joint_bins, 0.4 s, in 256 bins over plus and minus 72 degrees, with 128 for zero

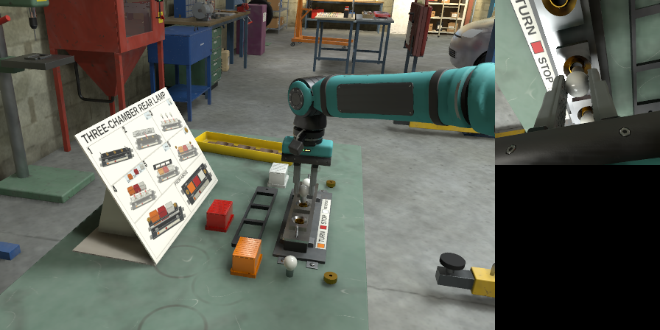R joints 66 -3 105 0 78 46, 287 -517 88, 0 0 -100, 92 -39 0, 24. Camera 604 386 546, -18 -90 -39, -98 18 3

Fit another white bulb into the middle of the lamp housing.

128 128 129 128 127 128 43
